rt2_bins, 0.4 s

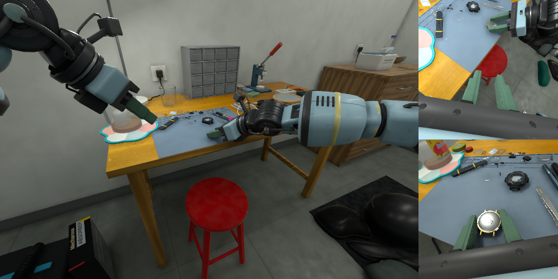R 752 -264 757, 77 40 -50, 46 -89 0, 38. L 641 -47 904, 28 -56 -78, -91 -42 -3, 26. Camera 285 -36 1046, 78 -35 -52, -41 -91 0

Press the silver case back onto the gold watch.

0 128 128 130 128 128 128 254 129 128 127 128 128 129 196
